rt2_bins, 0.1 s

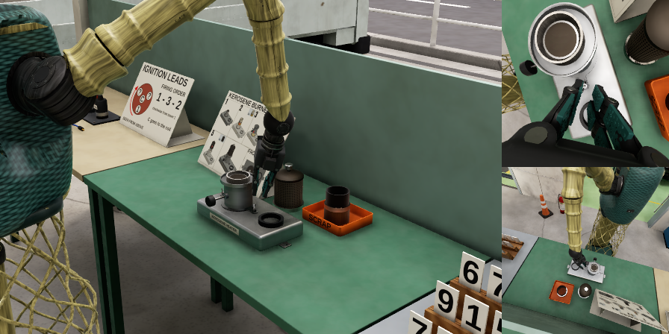R 612 -373 141, 1 29 -96, 66 -72 -21, 19. Base. Camera -748 -1468 909, 71 59 -37, 64 -77 0

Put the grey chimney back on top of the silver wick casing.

0 136 130 141 122 123 112 211 128 128 128
